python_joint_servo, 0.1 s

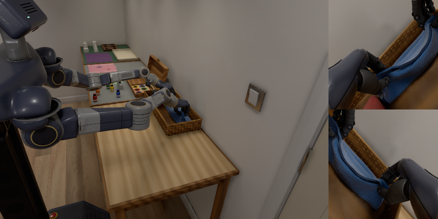R joints -12 82 -98 34 55 -35 48, 712 136 865, 25 9 -96, 90 35 26, 4, tips 16 42 123, 21 61 126, 4 59 125, -13 54 122, -27 55 110. L joints 43 65 -61 50 78 -46 -33, 714 318 865, 25 -10 -96, -89 37 -27, 4, tips 17 -41 123, 21 -61 126, 4 -60 126, -13 -55 122, -28 -55 109. Torso joints 517. Base. Camera 212 -812 1507, 33 80 -50, 93 -36 4
right.servo_j([-0.211, 1.425, -1.710, 0.602, 0.955, -0.607, 0.835])
right.gripper.move(0.004)
right.move_thumb(0.016, 0.042, 0.123)
right.move_index(0.021, 0.061, 0.126)
right.move_middle(0.004, 0.059, 0.125)
right.move_ring(-0.013, 0.054, 0.122)
right.move_little(-0.027, 0.055, 0.110)
left.servo_j([0.749, 1.138, -1.063, 0.875, 1.365, -0.810, -0.574])
left.gripper.move(0.004)
left.move_thumb(0.017, -0.041, 0.123)
left.move_index(0.021, -0.061, 0.126)
left.move_middle(0.004, -0.060, 0.126)
left.move_ring(-0.013, -0.055, 0.122)
left.move_little(-0.028, -0.055, 0.109)
torso.move(0.517)
base.move(0.000, 0.000, 0.000)

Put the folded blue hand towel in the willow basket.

right.servo_j([-0.198, 1.398, -1.716, 0.648, 0.928, -0.630, 0.874])
right.gripper.move(0.000)
right.move_thumb(0.017, 0.055, 0.117)
right.move_index(0.020, 0.048, 0.122)
right.move_middle(0.004, 0.054, 0.123)
left.servo_j([0.778, 1.105, -1.093, 0.913, 1.328, -0.825, -0.545])
left.gripper.move(0.000)
left.move_thumb(0.017, -0.054, 0.117)
left.move_index(0.021, -0.049, 0.121)
left.move_middle(0.004, -0.055, 0.123)
left.move_ring(-0.013, -0.055, 0.121)
